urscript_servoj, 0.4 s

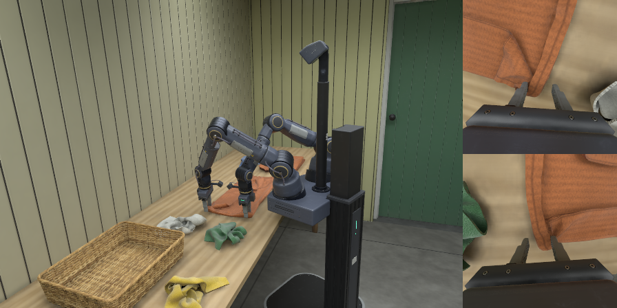R joints -61 80 10 77 -30 51 63, 250 251 835, 5 -11 -99, 43 -90 12, 45. L joints 31 45 10 98 -34 33 -148, 468 338 834, 7 -12 -99, -48 86 -13, 50. Torso joints 571. Base. Camera -849 1394 1612, 70 -66 -28, -70 -71 -5
servoj([-1.0582, 1.3963, 0.1746, 1.3359, -0.5320, 0.8951, 1.1064]) # right
rq_move(151) # right
servoj([0.5402, 0.7835, 0.1722, 1.7100, -0.5901, 0.5693, -2.5829]) # left
rq_move(140) # left
set_torso([0.571])
set_base([0.000, 0.000, 0.0000])

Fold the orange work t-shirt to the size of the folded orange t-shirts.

servoj([-1.0650, 1.4036, 0.1756, 1.3220, -0.5296, 0.9053, 1.1064]) # right
rq_move(140) # right
servoj([0.4735, 0.7894, 0.1148, 1.7014, -0.6341, 0.5983, -2.5260]) # left
set_base([0.000, 0.000, -0.0002])
